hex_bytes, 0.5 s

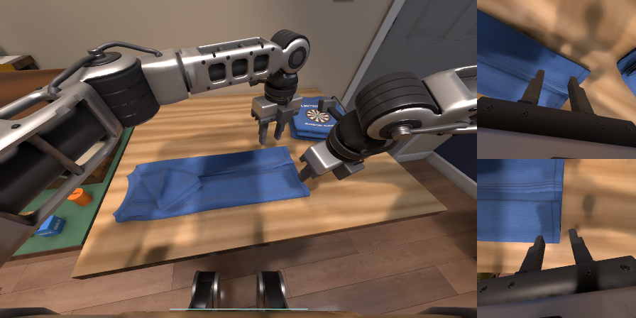R 173 305 224, -4 97 25, 91 -6 40, 41. L 90 301 346, -1 100 0, 91 1 41, 40. Base. Head 0 49. Camera 1200, 0 75 66, 100 0 0

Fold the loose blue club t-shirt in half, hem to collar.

7EA7538B17FE80EABEA1B79D9ED8CB7F880BAC2A2F800800800800800
